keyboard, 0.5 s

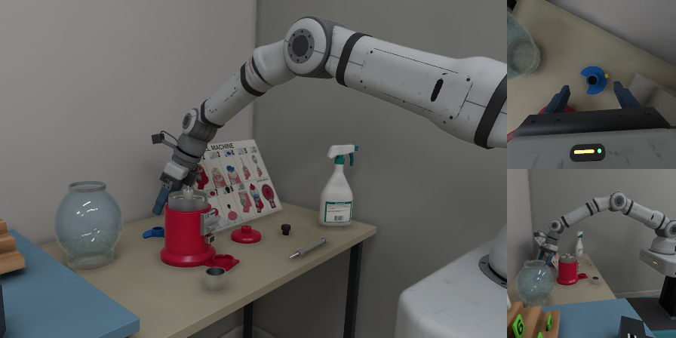R -216 287 973, -41 91 6, 16 0 99, 82. Camera 372, 1 19 98, 100 -3 0

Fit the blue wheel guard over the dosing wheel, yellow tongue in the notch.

> a1 f3
